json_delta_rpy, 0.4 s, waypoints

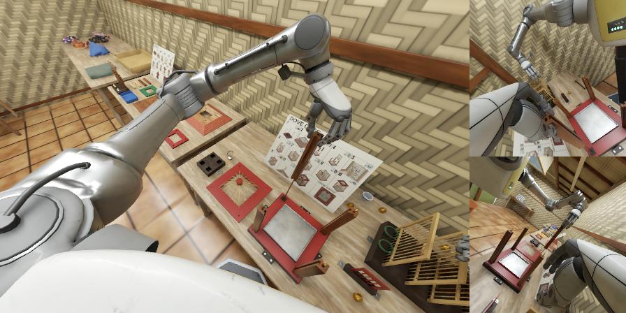R 323 -465 326, 14 31 -94, 38 86 34, 44, tips 14 21 134, 25 81 135, 7 81 135, -11 81 131. L 510 -96 430, -1 -1 -100, 50 87 -2, 18, tips 16 -36 136, 25 -71 137, 7 -70 138, -11 -82 131. Base. Camera 127 21 734, 61 20 -77, 31 -95 0

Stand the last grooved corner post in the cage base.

{"right": {"position": {"x": 0.2, "y": -0.2, "z": -0.2}, "thumb": {"thumb_x": -0.1, "thumb_y": 0.0, "thumb_z": 0.0}, "index": {"index_x": 0.0, "index_y": -0.6, "index_z": 0.0}, "middle": {"middle_x": 0.0, "middle_y": -0.6, "middle_z": 0.1}, "ring": {"ring_x": -0.1, "ring_y": 0.7, "ring_z": 0.0}}, "left": {"position": {"x": 0.1, "y": -0.4, "z": -138.2}, "rotation": {"roll": -0.2, "pitch": 0.3, "yaw": 0.0}, "grip": 0.03, "thumb": {"thumb_x": 4.8, "thumb_y": -23.4, "thumb_z": -7.4}, "index": {"index_x": -1.4, "index_y": 10.6, "index_z": -2.7}, "middle": {"middle_x": -0.5, "middle_y": 11.2, "middle_z": -4.1}, "ring": {"ring_x": 0.0, "ring_y": 0.1, "ring_z": 0.0}}, "base": {"forward": 0.1, "left": -0.1, "turn_left": 0.0}}
